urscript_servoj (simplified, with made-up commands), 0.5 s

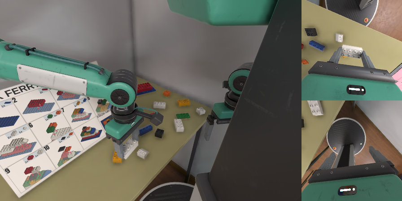R joints -37 16 -40 126 -12 -88 41, 123 -101 108, 0 0 -100, 0 -100 0, 110. L joints 19 55 -103 131 8 -75 -34, 118 219 104, 1 1 -100, -78 63 0, 62. Torso joints 857. Base. Camera -204 190 491, 82 -10 -56, -12 -99 1
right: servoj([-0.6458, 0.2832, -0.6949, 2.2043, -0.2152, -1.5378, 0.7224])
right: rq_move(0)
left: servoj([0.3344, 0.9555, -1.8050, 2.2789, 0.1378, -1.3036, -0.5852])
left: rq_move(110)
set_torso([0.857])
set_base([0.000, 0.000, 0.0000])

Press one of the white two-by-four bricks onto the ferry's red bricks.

right: servoj([-0.6460, 0.2832, -0.6950, 2.2064, -0.2153, -1.5396, 0.7222])
left: servoj([0.5749, 0.8993, -1.7088, 2.2520, 0.4717, -1.3398, -0.8327])
left: rq_move(145)
set_torso([0.856])
set_base([0.000, 0.000, -0.0002])
